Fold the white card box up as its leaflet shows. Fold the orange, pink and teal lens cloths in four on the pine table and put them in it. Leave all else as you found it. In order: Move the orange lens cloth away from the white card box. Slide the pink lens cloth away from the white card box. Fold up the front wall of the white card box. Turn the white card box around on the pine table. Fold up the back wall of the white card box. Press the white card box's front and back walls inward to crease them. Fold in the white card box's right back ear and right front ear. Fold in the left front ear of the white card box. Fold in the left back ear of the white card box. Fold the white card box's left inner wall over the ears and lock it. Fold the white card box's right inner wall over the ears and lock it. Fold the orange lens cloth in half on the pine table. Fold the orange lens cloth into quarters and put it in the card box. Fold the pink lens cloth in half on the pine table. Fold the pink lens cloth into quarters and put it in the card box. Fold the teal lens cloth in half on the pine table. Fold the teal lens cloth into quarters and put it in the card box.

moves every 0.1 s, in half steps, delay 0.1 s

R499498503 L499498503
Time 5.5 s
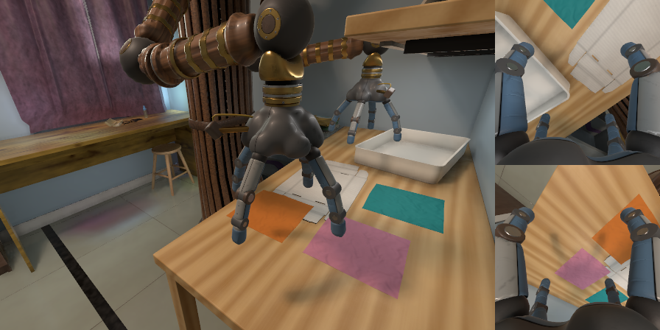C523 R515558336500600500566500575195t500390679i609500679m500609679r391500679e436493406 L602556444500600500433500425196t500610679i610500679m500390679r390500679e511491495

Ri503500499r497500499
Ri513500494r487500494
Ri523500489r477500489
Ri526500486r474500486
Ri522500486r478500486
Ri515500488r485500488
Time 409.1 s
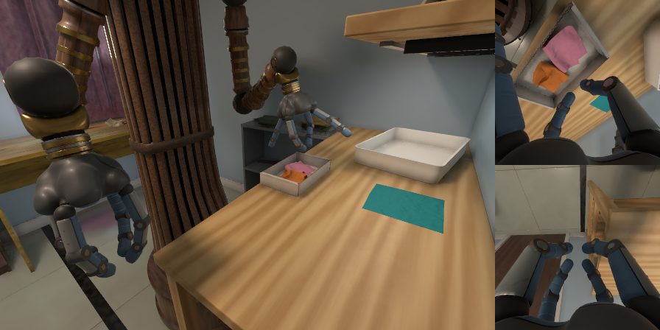C523 R442572320520596483598482510033t500474679i525500679m500526679r474500679e366531411 L550562434526595485564494576020t500520679i646500657m500480679r354500657e496540531

L501496502498500501500
hold
hold
Lm500499500
Lt500512504i495500504m500487504r505500504
Lt500542509i484500512m500458509r516500512
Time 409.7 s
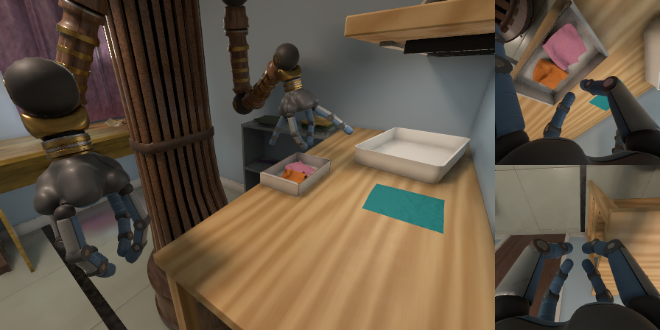C523 R442572320520596483598482510033t500474679i525500679m500526679r474500679e366531411 L551561434526595484564495577025t500523680i645500658m500478680r355500658e496540531

Lt500567505i472500518m500435506r528500518
Lt500564499i470500517m500425496r530500517
Lt500547492i478500511m500446491r522500511
Lt500527492
hold
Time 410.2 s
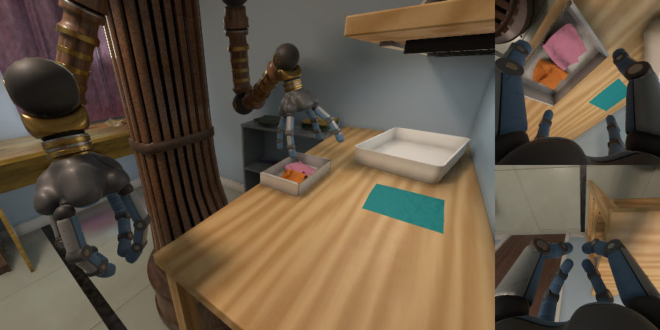C523 R442572320520596483598482510033t500474679i525500679m500526679r474500679e366531411 L551561434526595484564495577191t500605681i611500679m500394680r389500678e496540531

hold
hold
R513498510t500498500i503500500m500502500r497500500 L504500500498498501500t500493500i497500500m500502500r503500500
R529498518501500502500t500492500i509500500m500508500r492500500 L510500498499494503500t500486500i491500500m500508500r509500500
R538498523t500487500i514500500m500513500r486500500 L514500496499494503500i489500500m500512500r512500500
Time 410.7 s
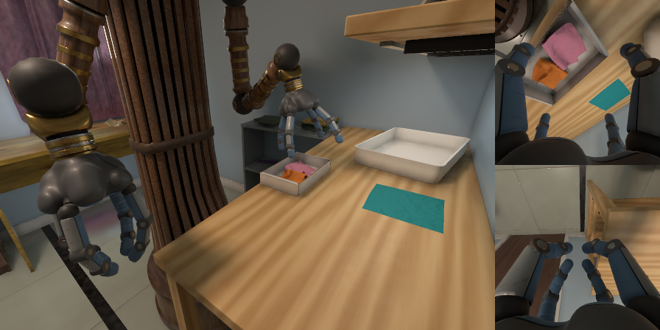C523 R445572322519597483598482509037t500471679i528500678m500528679r472500679e368531411 L552561433525596485563496578189t500603679i606500680m500394679r394500679e496540529

R543498523t500483500i517500500m500517500r483500500 L515500495496492502500t500492500i490500500m500511500r512500500
R543498523t500482500i518500500m500519500r481500500 L515500495496492502500t500495500i490500499m500511499r511500500
R546496526t500483500i519500500m500519500r481500500 L515500495496492502500t500496500i490500500m500511500r511500500
R550498526503500501500 L515500495497492503500t500495500i490500500m500511500r511500500
R555498526 L517500495497490503500t500494500i489500500m500512500r511500500
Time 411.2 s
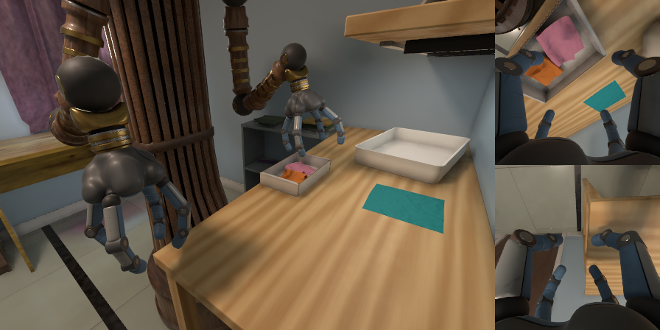C523 R458572328519597484598483509088t500446679i554500679m500554679r446500679e375534410 L556561431524596484557500582160t500592679i589500679m500413679r412500679e496541525

R558498527 L521502493496490502500t500493500i489500500m500511500r512500500
R558498529 L523504492496490502500t500492500i489500500m500511500r512500500
R561498530 L523502492497488503500t500492500i489500500m500512500r512500500
R563500530501500502500 L523502492497488503500t500492500i489500500m500512500r512500500
R567500530e561514500 L523504492494488502500t500491500i489500500m500512500r512500500
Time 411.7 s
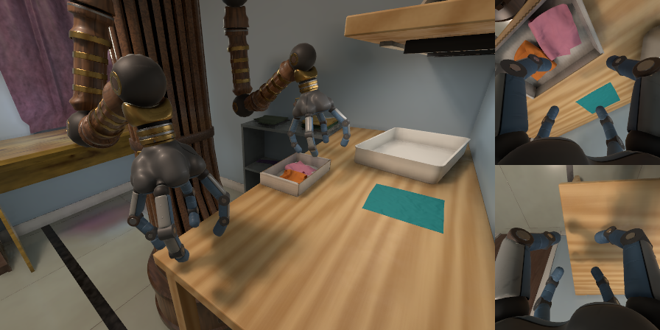C523 R474572335518597485598484509093t500444679i557500679m500556679r443500679e388537410 L562562429523596484548503588130t500580679i573500679m500430679r430500679e496541519

R569500529501498502500 L525504492494488502500t500491500i488500500m500512500r512500500
R569500529 L526504491497488503500t500491500i488500500m500510500r505500500
R572498530 L526504491497488503500t500489500i495500500m500505500r505500500
R572500530501500502500 L528504490494486502500t500488500i494500500m500503500r504500500
R572500530 L528504490494486502500t500488500
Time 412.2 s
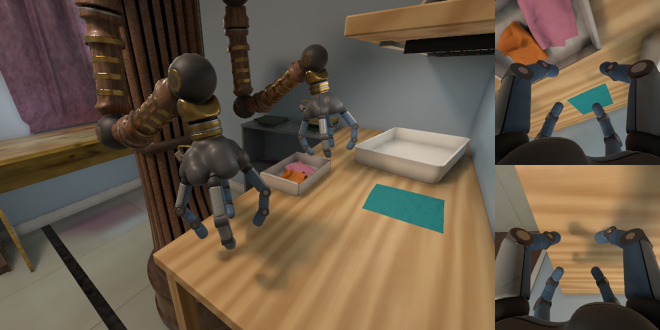C523 R494572342516598486598485510093t500444679i557500679m500556679r443500679e408541414 L570564425522596483536508593102t500564679i560500679m500442679r441500679e497541512

R573500527 L528506490494488502500t500498500i492500499m500507499r507500499
R575500527500500500500 L528506490497488503500t500499500i498500500m500501500r501500500
R576500526501500502500 L528506490497486503500t500498500
R576500524 L529506487494486502500i502500500
R576502524e588482538 L529508487496488502500
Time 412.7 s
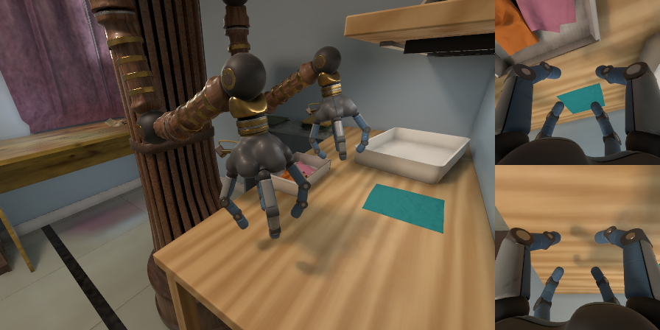C523 R515573348515598487599486510093t500444679i557500679m500556679r443500679e432539424 L578566422520596482524513596094t500557679i556500679m500444679r444500679e499540505

R576502524500498500500e585480535 L529506487499490503500
R578504523501498502500 L529506487499490503500
R577508517 L529508487499490503500
R577508517500500500500 L529510487499492503500
R575510518501500502500 L529510487499492503500
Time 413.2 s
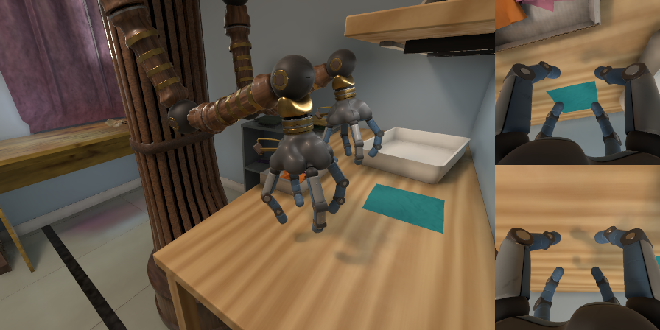C523 R537575353514598488599488511093t500444679i557500679m500556679r443500679e454533430 L587569418519597483515515598093t500556679i556500679m500444679r444500679e502539495

R574510516 L531510487500492500500
R572510515500500500500 L529510487500492500500
R572510515500498500500 L529510487499492503500
R569512514e560464502 L530512489499492503500e509488461
R566510513500500500500 L528512488500492500500
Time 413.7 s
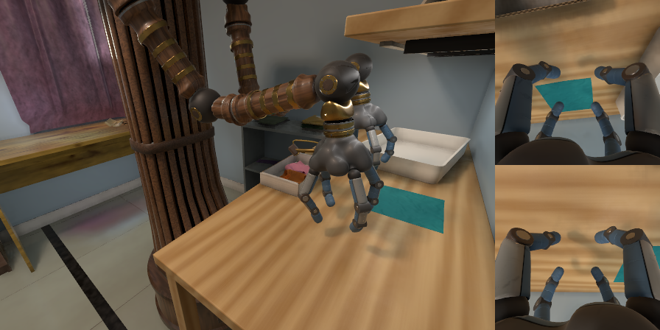C523 R557579357512599489599490511093t500444679i557500679m500556679r443500679e471524431 L596573414517597484507515599093t500556679i556500679m500444679r444500679e505537486

R565510513 L525512487500492500500
R564510512503500503500 L526512489501492502500
R562508512504500505500 L528512488499494503500
R559508511505500507500 L526512489498494501500
R557510510505500507500 L524512490500494500500
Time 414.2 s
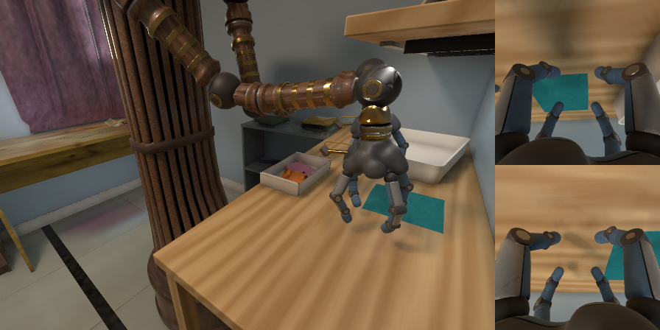C523 R575582360507600493599494511093t500444679i557500679m500556679r443500679e486513427 L603577411516598485500515599093t500556679i556500679m500444679r444500679e508534479

R553510507504500505500 L522510490500494500500
R547510508504500505500 L520508491500494500500
R542512506504500505500 L518508492501494502500
R538512503504500505500 L518508490499494503500
R533516501504500505500 L516508491
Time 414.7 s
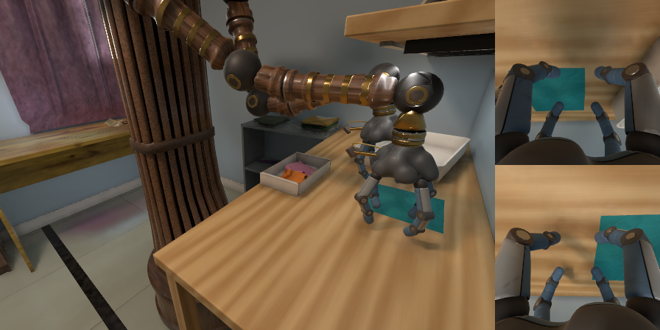C523 R589586361500600497599500511093t500444679i557500679m500556679r443500679e499498416 L610580408515598486494515599093t500556679i556500679m500444679r444500679e512531473

R526518500503500503500 L513508494500496500500
R511510500 L507502497
R501500502
hold
hold
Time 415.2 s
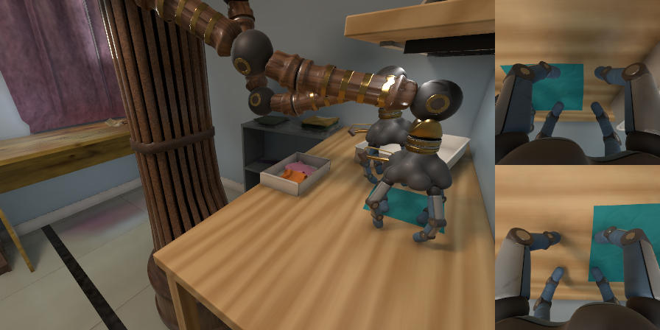C523 R593589361499600498599502511092t500444679i557500679m500556679r443500679e503491409 L612581407515598486492515599093t500556679i556500679m500444679r444500679e513530472

L497498499
hold
R495496498 L497498497
R492496497 L494498496
hold
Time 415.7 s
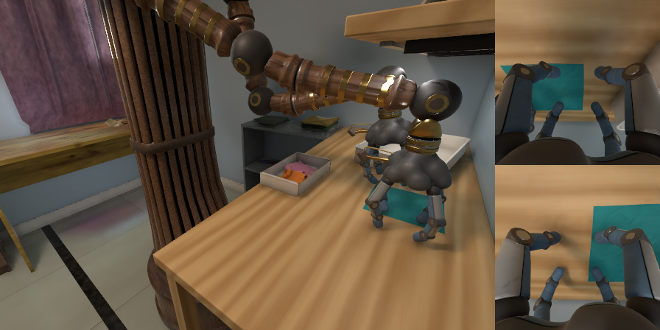C523 R593589361499600499599501511092t500444679i557500679m500556679r443500679e503492409 L612581407515598486492515599093t500556679i556500679m500444679r444500679e513530471

hold
hold
R496500500
R496504500
R496506500
R494506501
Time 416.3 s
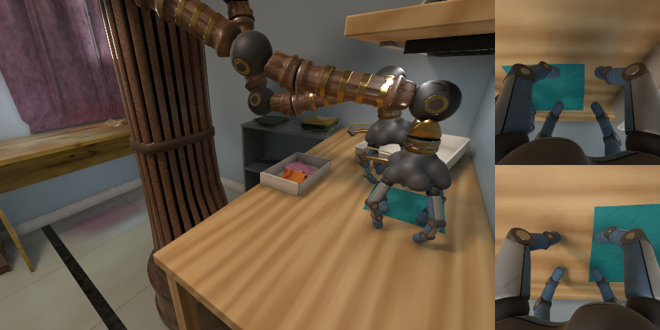C523 R593589361499600499599501511092t500444679i557500678m501555678r443500679e503492409 L611581407515598486492515599093t500556679i556500679m500444679r444500679e513530472

hold
Ri499501501
R494506501m499502501
hold
hold
R490506498
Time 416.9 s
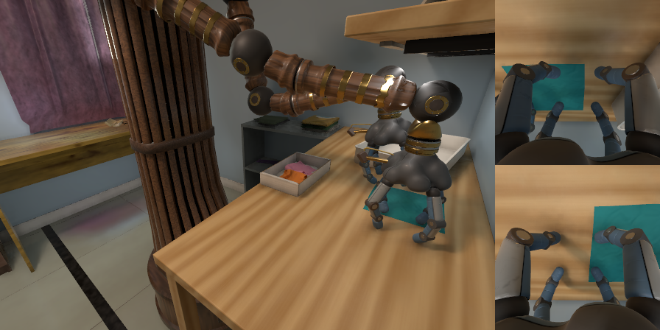C523 R593589361499600499599501511092t500444679i556500679m500555678r443500679e503491408 L611581407515598486492515599093t500556679i556500679m500444679r444500679e513530471

R489506494
R485506491i499501501
R484506487i499500501m498502501
R481506486
R480506485
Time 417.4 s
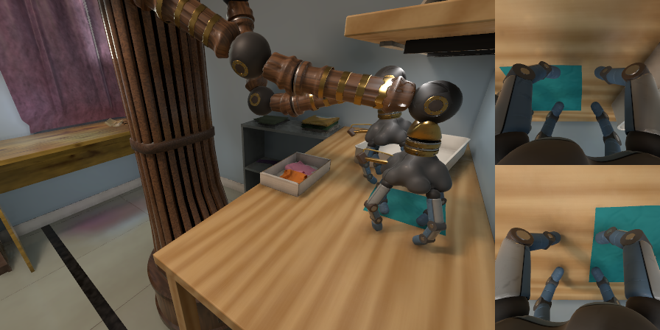C523 R591589358500600500599500511094t500444679i556502679m500558679r443500679e502493408 L612581407515598486492515599093t500556679i556500679m500444679r444500679e513530471

R480506485i499498501m499500501
R481508486
R484508487m499499501
R484508489i500497500
R485508491m499499500
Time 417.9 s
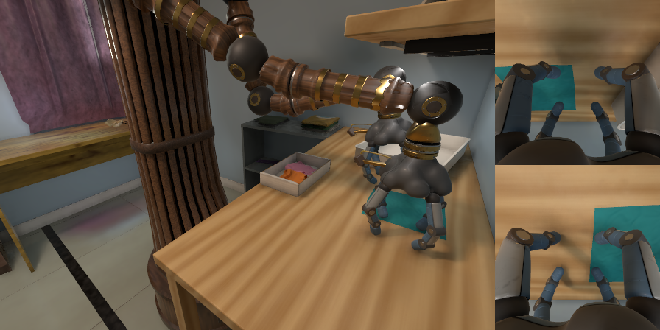C523 R588589355500600500599500511094t500444679i556501679m500558680r443500679e501495408 L611581407515598486492515599093t500556679i556500679m500444679r444500679e513530471

R487508495m499499500
Ri501498500m499498500
hold
hold
L506498498503500501500
L512500493503498503500
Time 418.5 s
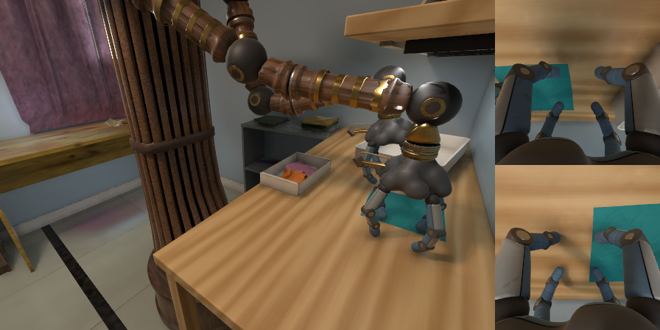C523 R587589354500600499599500511093t500444679i556500679m500557679r443500679e500496409 L612581407515598486492515599093t500556679i556500679m500444679r444500679e514529471

Ri502498501 L515502489505498507500
Rm499498500 L517504488507498506500
L519506489509498505500
L521508489508498508500
L520510487508498508500
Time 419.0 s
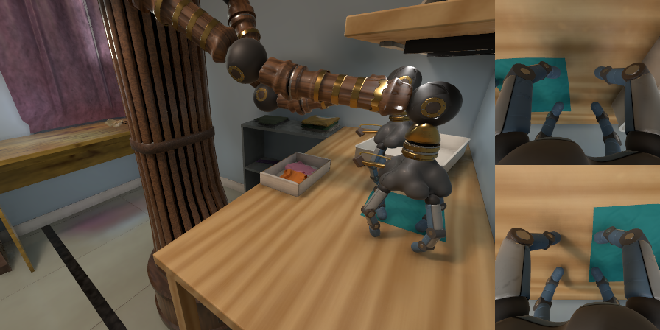C523 R587589354500600499599500511092t500444679i556500679m500556679r443500679e500496408 L617583404510599493490508599093t500556679i556500679m500444679r444500679e522523462

L519510488508498508500
L517512488507498506500
Ri503499501 L513514490507498506500
L510514493506500504500
L508512492503500503500
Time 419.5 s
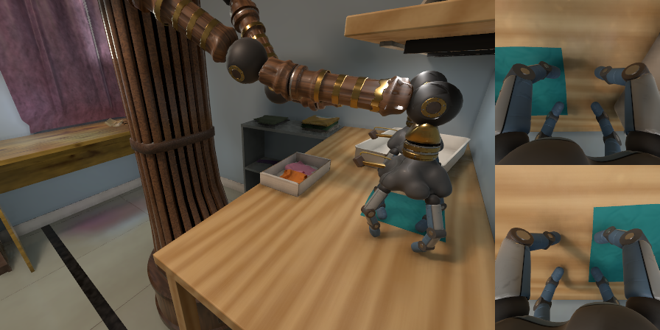C523 R587589354500600499599500511092t500444679i556500679m500556679r443500679e500496408 L622587401502600500488500599093t500556679i556500679m500444679r444500679e531515455

L505506496503500501500
Rm500499500
R492506501499500503500m500499500
Ri503499501m500501500
hold
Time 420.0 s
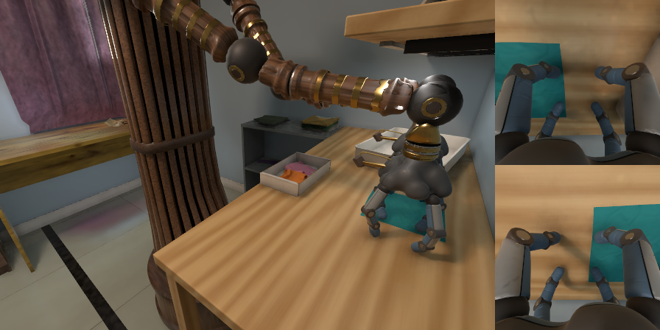C523 R587589354500600500599500510092t500444679i556500679m500556679r443500679e500495408 L623589400501600502488499599093t500556679i556500679m500444679r444500679e533514455

Rm500501500
Ri503499501
L496498502
hold
Rm500501501
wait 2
Ri504499501 L498500501
R492508501 L498502501
Rm501501501 L498504501
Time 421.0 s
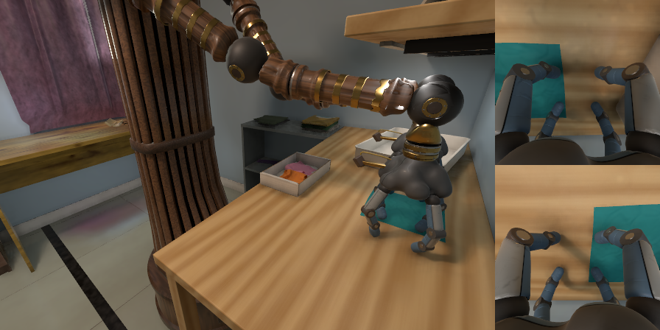C523 R587589354499600500599501510092t500444679i556500679m500556679r443500679e500495408 L623589401502600501488499599093t500556679i556500679m501444679r444500679e532514455

L498506501
Lm499499500
R494508502
Rm500501501 L496506502
Ri503499501
Ri503499501 L499508503
Li501499501
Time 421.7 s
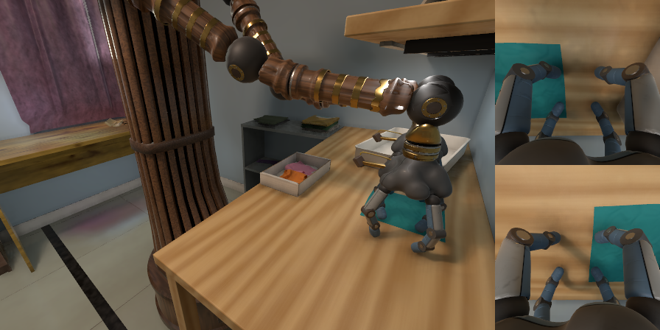C523 R587589354500600500599500510092t500444679i557500679m500556679r443500679e500495408 L623589400501600501488499599093t500556679i556501678m500444678r444500679e533514455

hold
Lm499498501
hold
Rm500502501 Li501498501
hold
Rt500506499i495500500m500495500r505500500 L496506502t500494500i495499501m500504501r506500500
R495508504t500506500i489500500m500490500r511500500 L496506500t500489500i490499501m500510501r511500500
R496508506m500490500 L495506498t500497499i496500499m500504499r504500499
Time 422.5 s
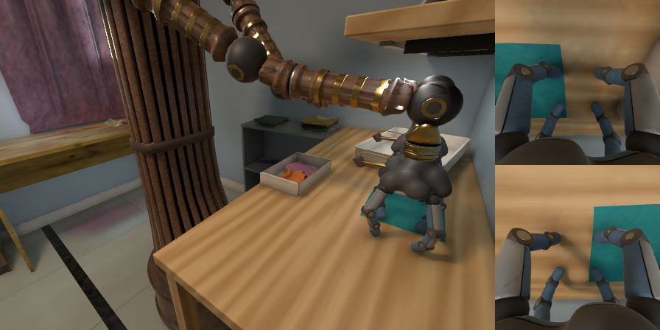C523 R587589354500600500599500510085t500448679i554500679m500553679r448500679e500495408 L623589400501600500488500599085t500551679i553500679m500447679r448500679e533514455

R496508506t500505500i495500500m500495500r505500500 Lt500493498i489500497m500511497r510500497
R495508504t500505500i495500500m500496500r503500500 L496508500t500489496i483500495m500518495r516500495
R495508504t500504499i495500499m500496499r504500499 Lt500499501i500500501m500500501r500500501
R495508504t500502500i498500500m500499500r502500500 L496502500t500501502i500501502m500500502r498500502
R495508504t500503499i497500499m501497499r503500499 L497502499t500501501i500501501m500499501r499500501
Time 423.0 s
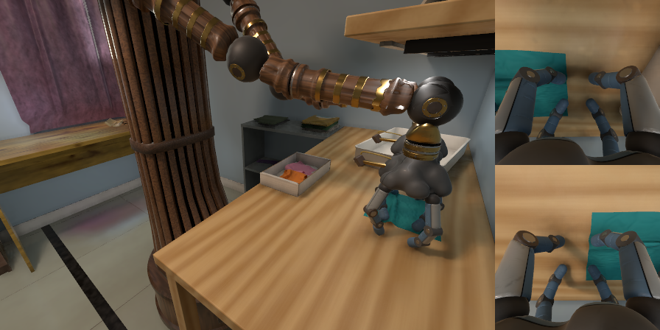C523 R588589355499600500599501511072t500455678i547500678m499546678r455500678e501495408 L622589399501600501488499599069t500545678i544499677m500457677r456500678e532514454

Rt500507498i491500498m501492498r508500498 Lt500493498i491501498m500509498r511500497
Rt500511497i485501496m501485496r515500495 L496506500t500489496i487501496m500513496r515500495
Lt500503501i503500502m500495502r495500501
Rt500494502i504499503m500507503r492500503 L499502503i507501504m500490504r490500503
Rt500489503i510499504 Li511501505m500488504
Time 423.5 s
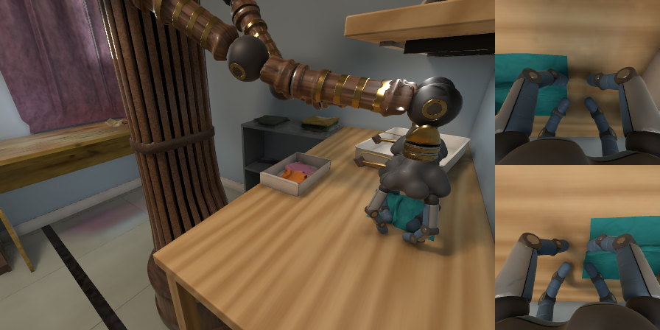C523 R588590356499600499599501511050t500464676i535501675m500534675r467500675e501494408 L622590399501600501488499599062t500542678i540499677m500461677r459500677e532514454

Rt500487504i512499504m500514505r488500504 Lt500505502i510501504m500490503
Rt500494502i510500503m500511504r494500502 Lt500501501i509501504m500492503
Rt500499500m500509503r495500501 Li509502503m500493502
Ri507500503m500509503 Li509502503m500494502
Rt500501499i506500502 Li509501503
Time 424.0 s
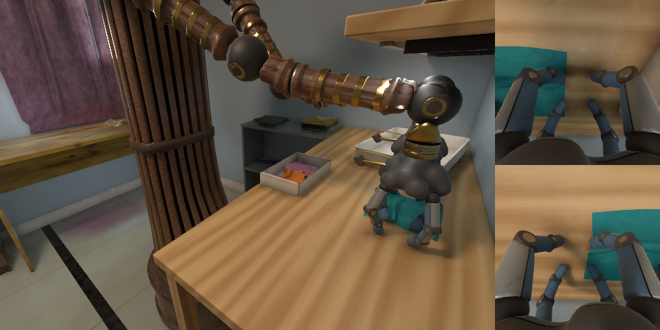C523 R588589355499600499599501511071t500453679i544500678m500544678r454500679e501494408 L622589399501600501488499599072t500546679i544500679m500454679r455500678e532513454

R494506502t500497500i511500502m499513502r493500500 L496506502t500503499i513501502m500491501r495500500
R494502502t500496500i513500502m499515502r495500500 L496502502t500505500i516501502m500488502r494500501
R494498502t500496500i513500501m499515501r497500500 L496496502i516500501m500489501
R494494502 L497492499i512500501
R494492502 L497490499t500501500m499496500r499500500
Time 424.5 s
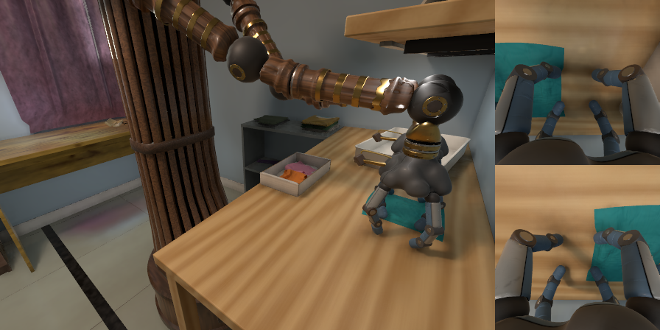C523 R588589355499600499599501511089t500450679i557500680m500558680r449500679e501495409 L622589399501600501488499599088t500550679i559501680m500443680r450500679e532514454

R496490502i497500499m500499500 L497492499499502498500i496499499m500504499
R496492502498502501500i493500499m500493499 L498496496500504500500i491499499m500507499
R495496504498504501500i493500499m501492499 L499496494502506499500i491499499
R493498505500506500500m501493499 L499496494502506499500
R493500503500506500500 L499498494500506500500
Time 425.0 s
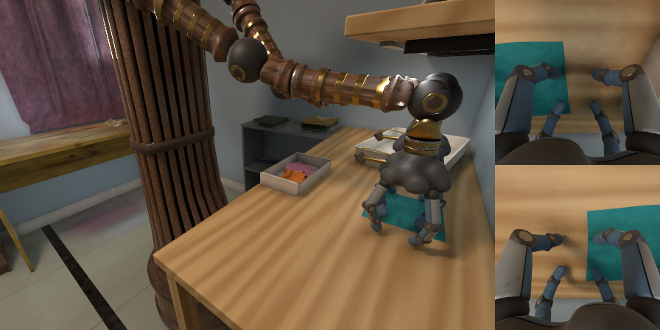C523 R588588356498600499600502508084t500449679i552500679m500553679r449500679e501496410 L622588398502600502492498600083t500551679i552500679m500448679r449500679e533513454

R494500502500504500500m500498500 L499498494499506498500
R494500502500502500500 L497500497
R496502500 L496504500500502500500
R496506500 L498506501
R496506500 L498506501
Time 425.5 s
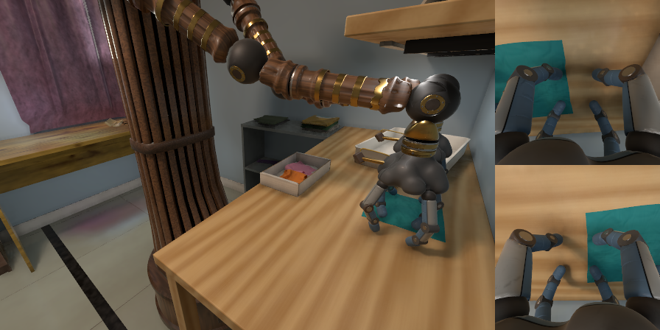C523 R587589356498600499600502506082t500449679i551500679m500551679r449500679e500496410 L622589397502600502495498600083t500551679i552500679m500449679r449500679e533513454

hold
R496502502 L496502502i499500500
Ri499500500
L498502501
R496500500t500495500i505500500m500506500r495500499 L498500501t500504500i504500500m500496500r496500500
R496496500t500494500i507500500m500508500r495500499 L498496501t500506500i506500500m500493500r494500500
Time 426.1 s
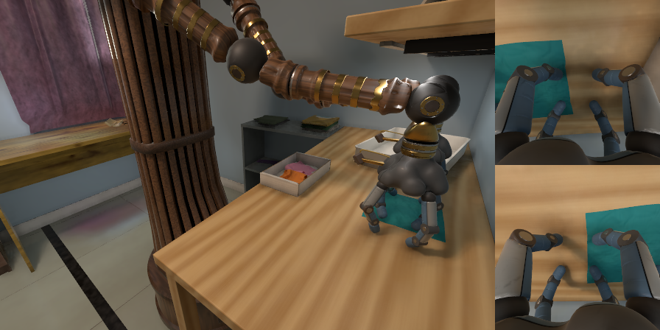C523 R588589356498600499600502506082t500449679i551500679m500550679r449500679e500496410 L622589397502600501495499600082t500551679i551500679m500449679r449500679e533512454

R496492500i507500500m500509500r495500500 L498492501i507500500m501492500
R496488502 L496488502m501495500
R496490502i500501500m500501500 L496490502500498500500i501500500m500499500
R495494498498498501500i499500500m500498500 L495494504502496499500m500501500
R498496494498494501500 L496496506501494497500m500502500
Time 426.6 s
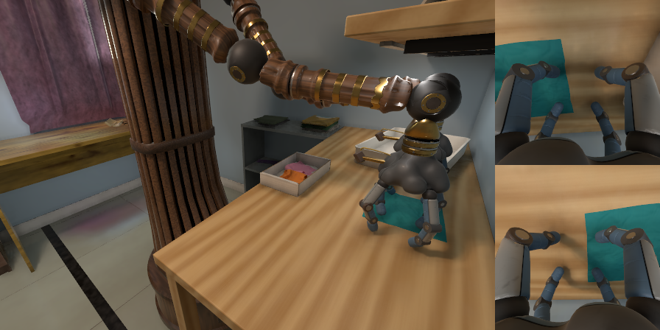C523 R587588356498600498600502506096t500443679i558500679m500559679r444500679e500496410 L622587397502600502494498600095t500557679i557500679m500442679r444500679e533513454

R499496492500494500500 L495498509499494498500i499500500
R498496490500496500500 L495498509500494500500m500501500
R497498493500494500500 L495498509502494499500
R498498494 L496498506
R497500497500496500500 L495498504500496500500
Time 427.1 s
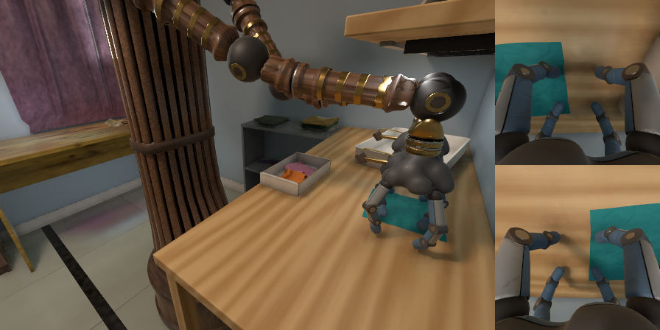C523 R588587354498600498599503512094t500443679i557500679m500557679r444500679e501494408 L622587399503600503489498599094t500557679i557500679m500443679r444500679e531514455

R495502498 L497500503
R496504500 L496506502
R496506502 L496508502
R496502502
L498498501
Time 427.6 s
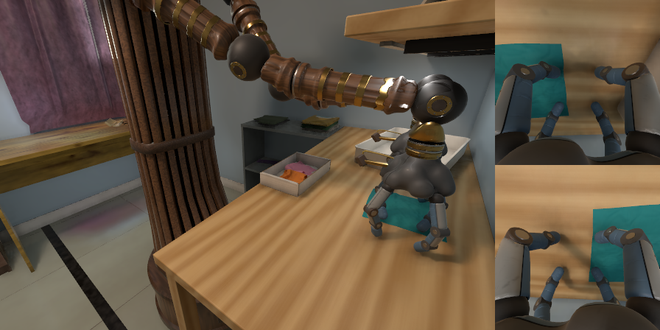C523 R588589353498600498599503513094t500443679i557500679m500557678r444500679e501494407 L622589400502600502487498599094t500557679i557500679m500443679r444500679e531514455

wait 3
Rm500500501
R496502500 L498502501
R496504500
L498504501
R494506502
hold
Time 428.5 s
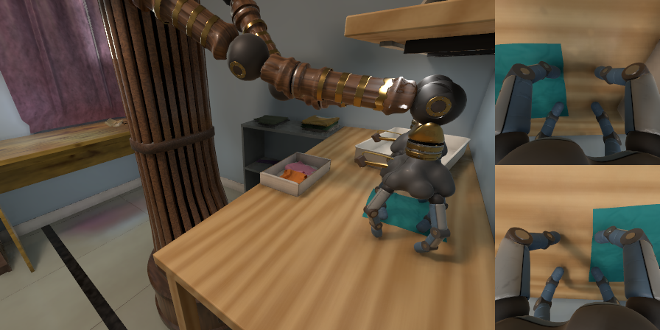C523 R588589353498600498599502513093t500443679i557500679m500556679r444500679e501494406 L622589400502600502487498599094t500557679i557500679m500444679r444500679e532514455

R494504501499500503500 L496506502
R494506501 Lm499500500
hold
Ri499501501
Rm499501501
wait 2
Rt500504500i495500500m500496500r504500500 Lt500495499i496500500m500504500r505500499
R497506503t500505500m500495500r505500500 L496504500t500494499
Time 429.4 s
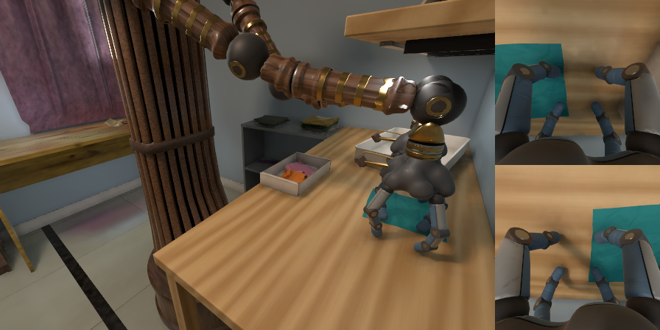C523 R588589353498600498599502513092t500444679i556500679m500556679r444500679e501494406 L622589400502600502487499599092t500556679i556500679m500444679r444500679e532514455

Ri495500500r505500500 L495504498t500495500i495500500m500505500r505500500
R496504506t500505500i495501500m501496500r505500500 L494504496t500496500m500504500r504500500
R496504506t500505500i495501500m501496500r505500500 L494504496t500496500i496499500m501504500r504500500
R498504505i495501500m501496500r505500500 L494504496t500495500i496498500m501504500r505500500
R498504505t500504500i496501500m501496501r505500500 L494504496t500496500i496498500m501504500r504500500
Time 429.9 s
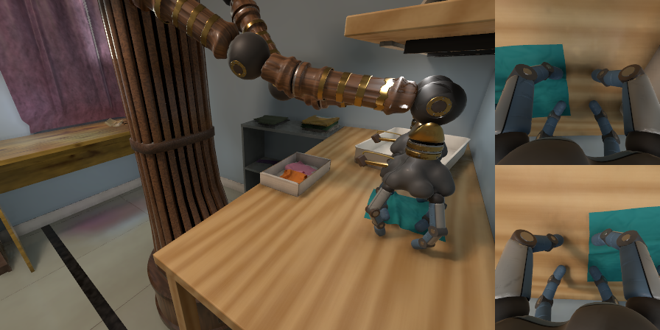C523 R589589354498600498599502513078t500452679i548499678m499549678r452500679e502493406 L621589399502600502487498599077t500548679i551502678m499451678r451500679e532514454

R498504505t500504500i496501500r505500500 L494504496t500496500i496498500m501504500r504500500
R498504505t500504500i496501501m501497501r505500500 L495504498t500496500m501504500r504500500
R496504506t500504500i496500501m501496501r505500500 L495504498t500496500i497498501m501503501r504500500
R497504508t500504500i496500500r505500500 L494502496t500496500i497498501m500503501r504500500
R497504508t500504500i496500500m501496500r505500500 L494502496t500496500i497498501m500503501r504500500
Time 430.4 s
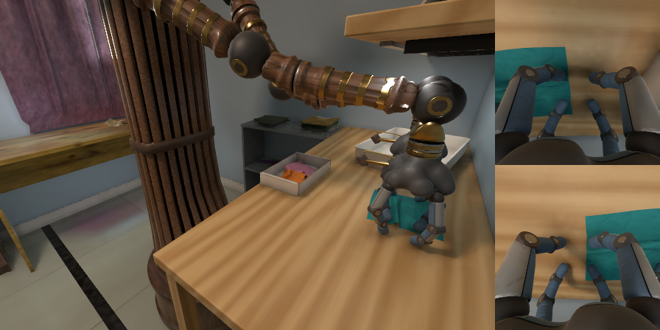C523 R590589356498600498599502513065t500458679i541499678m498543678r459500679e502492406 L620589397502600502487498599065t500541679i546501678m499457678r457500679e531514454

R498504505t500504500i496501500m502496500r505500500 L494504496t500496500i496499500m501504500r504500500
R498504505t500504500i496501500r505500500 L492504497t500496500i496499500m501504500r504500500
R496504506t500504500i497501501m502497501r505500500 L492504497t500496500m501504500r504500500
R496502506t500504500i497501501m501497501r505500500 L495502498t500496500i497498501m501503501r504500500
R496502506t500504500i497501501r505500500 L495502498t500496500i497498501m501503501r504500500
